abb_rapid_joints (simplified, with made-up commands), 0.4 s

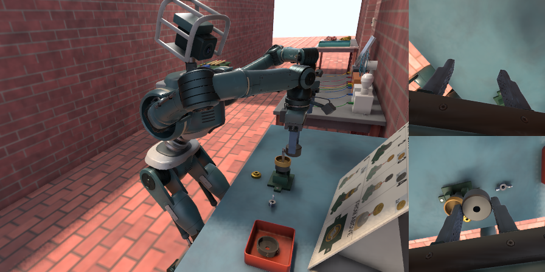R joints 121 28 -108 93 -63 87 -125, 459 -105 181, 0 0 -100, 11 -99 0, 45. L joints 126 56 -108 111 -67 94 -75, 405 245 188, 1 -1 -100, 79 -61 1, 69. Torso joints 263. Base. Camera 619 -831 544, -50 76 -41, 85 53 -5
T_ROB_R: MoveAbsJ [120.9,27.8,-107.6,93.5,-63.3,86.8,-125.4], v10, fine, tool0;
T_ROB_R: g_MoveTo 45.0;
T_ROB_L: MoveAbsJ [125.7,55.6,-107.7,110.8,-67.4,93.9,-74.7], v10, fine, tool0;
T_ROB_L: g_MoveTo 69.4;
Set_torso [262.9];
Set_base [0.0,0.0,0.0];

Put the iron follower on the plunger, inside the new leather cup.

T_ROB_R: MoveAbsJ [122.0,21.5,-105.7,97.9,-60.7,83.7,-115.4], v200, fine, tool0;
T_ROB_R: g_MoveTo 35.3;
T_ROB_L: MoveAbsJ [125.8,55.5,-107.6,110.7,-67.3,94.1,-74.7], v10, fine, tool0;
Set_torso [261.4];
Set_base [-0.1,0.0,0.0];
